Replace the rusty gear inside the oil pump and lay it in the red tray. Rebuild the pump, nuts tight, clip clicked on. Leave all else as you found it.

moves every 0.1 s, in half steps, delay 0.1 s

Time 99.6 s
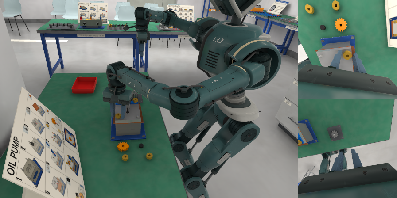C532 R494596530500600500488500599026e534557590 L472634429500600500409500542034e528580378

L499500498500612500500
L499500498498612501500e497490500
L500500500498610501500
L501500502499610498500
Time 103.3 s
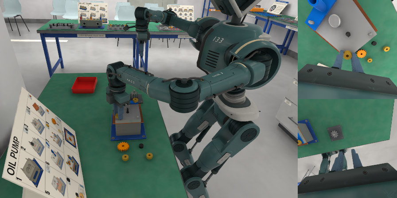C532 R494596530500600500488500599026e534557590 L472634429500600500578500437025e527574378

L499498498501390502500
L499498498503388500500
L499496498503388500500
L499496498501388502500e500502500
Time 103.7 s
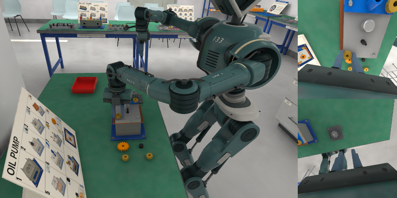C532 R494596530500600500488500599026e534557590 L472634429500600500599500515025e528575378

L500496500500388500500
L500496500500390500500
L500496500501390502500e502500496
L499496498503390500500
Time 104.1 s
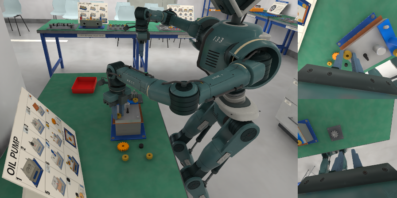C532 R494597530500600500488500599026e534557590 L472634429500600500547500588025e528576378

L499496498502388499500
L499496498502388499500
L500494500501390502500
L500494500501388502500e502502499
